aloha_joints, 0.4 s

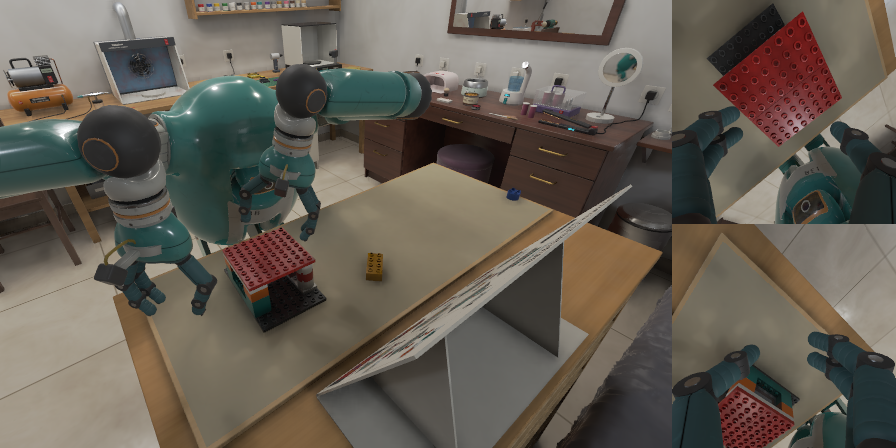R joints 115 87 -68 106 -73 102 3, 476 -307 978, -3 -4 -100, -71 -70 5, 48, tips 0 -33 145, 12 32 146, -12 32 147. L joints 128 32 -67 87 -65 91 -45, 411 -103 993, -19 -18 -96, -64 -72 26, 91, tips 0 57 146, 12 -52 147, -12 -50 147. Torso joints 373. Base. Camera 886 -332 1334, -66 50 -56, 62 79 -2
[2.239, 0.563, -1.171, 1.517, -1.139, 1.591, -0.793, 0.72, 0.000, 0.057, 0.146, 0.012, -0.052, 0.147, -0.012, -0.050, 0.147, 2.009, 1.520, -1.178, 1.845, -1.282, 1.785, 0.051, 0.38, 0.000, -0.033, 0.145, 0.012, 0.032, 0.146, -0.012, 0.032, 0.147, 0.373, 0.000, 0.000, 0.000]

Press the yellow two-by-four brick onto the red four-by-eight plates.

[2.173, 0.839, -1.148, 1.707, -1.117, 1.653, -0.757, 0.50, 0.000, 0.044, 0.146, 0.012, -0.035, 0.147, -0.012, -0.032, 0.147, 2.085, 1.266, -1.189, 1.821, -1.278, 1.786, 0.291, 0.38, 0.000, -0.034, 0.146, 0.012, 0.032, 0.147, -0.012, 0.031, 0.146, 0.372, 0.000, 0.000, 0.000]
